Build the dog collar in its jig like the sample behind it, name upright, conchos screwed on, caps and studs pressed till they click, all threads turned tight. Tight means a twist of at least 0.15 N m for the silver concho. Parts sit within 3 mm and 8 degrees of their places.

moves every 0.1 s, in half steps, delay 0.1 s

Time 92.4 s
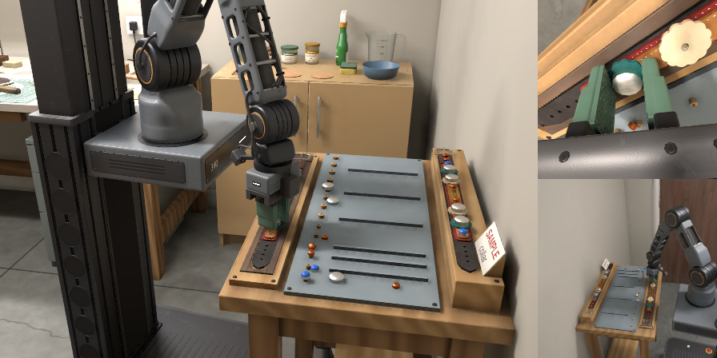C524 R500626481500600500561500579024e473503515

hold
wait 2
R500500500500540500500
R500500500500578500500
R500500500500590500500
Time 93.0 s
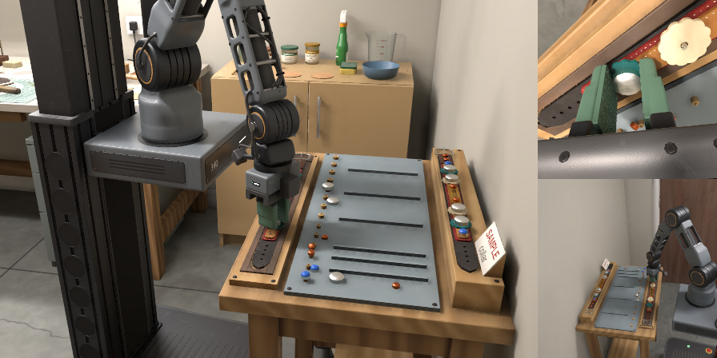C524 R500626481501600500570500572023e473503515

R500500500500590502500
R500500500500590502500
R500500500500590500500
R500500500500592500500
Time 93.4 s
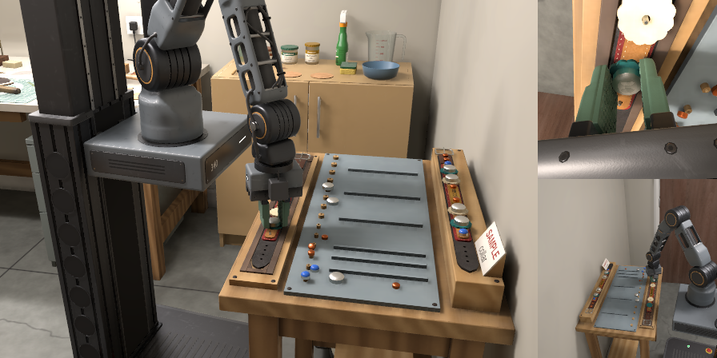C524 R500626481500600500599500512023e473503515

R500500500500592500500
R500500500500590500500
R500500500500590500500
R500500500500592500500
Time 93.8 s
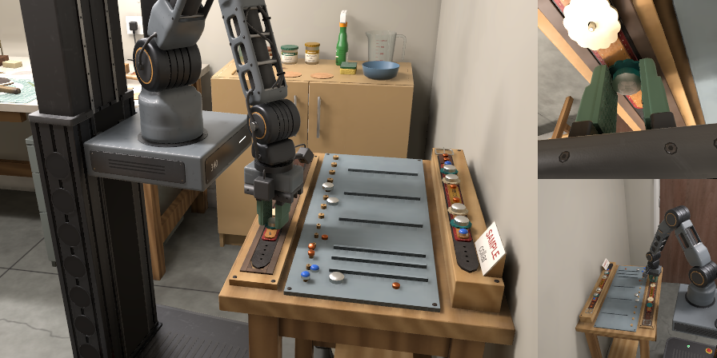C524 R500626481500600500588500453023e473503515

R500500500500590500500
R500500502500582500500
R500500502500574500500
R500500500502572500500
